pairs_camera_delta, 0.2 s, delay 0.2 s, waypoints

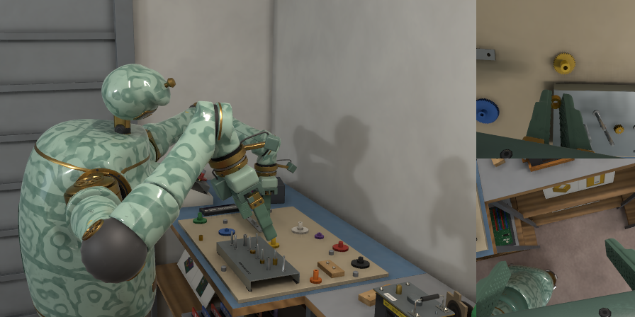R 35 118 1037, 38 85 35, 34 23 -91, 110. L 84 163 1675, 1 97 24, 15 24 -96, 11. Base. Camera 680, 0 -97 -24

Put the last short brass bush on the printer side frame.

R: position x=+0 y=+0 z=+0 | L: position x=-42 y=+8 z=-28 rotation rx=-0.2 ry=+3.3 rz=+1.3 grip=-11 | base forward=+0 left=+0 turn_left=+0.0
